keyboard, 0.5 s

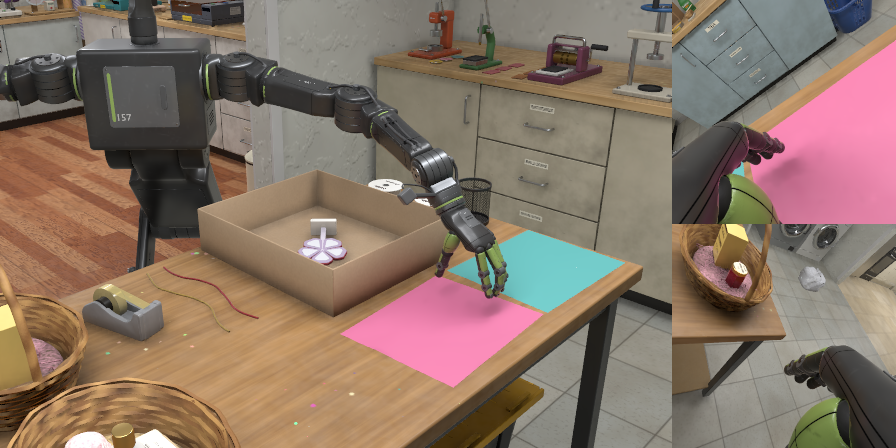R -763 455 1362, 0 100 0, 0 0 -100, 96, tips 15 -12 123, 21 106 124, 4 106 125, -13 107 122, -28 104 102. L 237 650 1217, -3 100 -4, -73 0 68, 96, tips 15 12 123, 21 -103 125, 4 -106 126, -13 -107 121, -28 -104 102. Camera 699, 0 40 92, 100 1 0

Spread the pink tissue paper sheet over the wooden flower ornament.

L> d1 f35 w2
